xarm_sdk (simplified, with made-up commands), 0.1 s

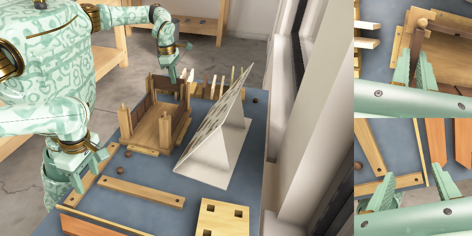R 421 -362 155, 0 -1 -100, -1 -100 1, 56. L 475 203 167, 21 0 -98, 0 -100 0, 11. Base. Camera 774 -705 682, -24 76 -60, 95 30 0
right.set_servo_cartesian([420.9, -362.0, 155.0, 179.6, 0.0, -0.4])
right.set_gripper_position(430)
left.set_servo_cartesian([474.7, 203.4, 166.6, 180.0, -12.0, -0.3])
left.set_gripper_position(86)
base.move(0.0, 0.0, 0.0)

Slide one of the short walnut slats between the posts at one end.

right.set_servo_cartesian([420.7, -362.0, 155.1, 179.6, 0.0, -0.4])
left.set_servo_cartesian([473.7, 203.2, 126.1, 179.9, -12.1, -0.3])
left.set_gripper_position(2)
